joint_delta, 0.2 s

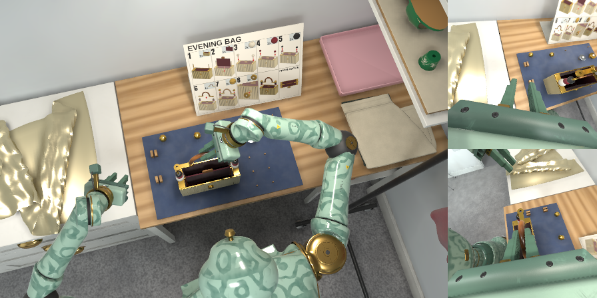R joints 99 43 -65 110 -101 86 -36, 490 -65 283, 12 64 -76, 98 -17 1, 12. L joints 86 57 -54 121 -130 94 -3, 534 196 247, 51 -36 -78, -57 -82 1, 24. Torso joints 248. Base. Camera 148 23 1386, 29 -13 -95, -40 -92 0

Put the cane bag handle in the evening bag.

R497502501512498497510488 B500500500
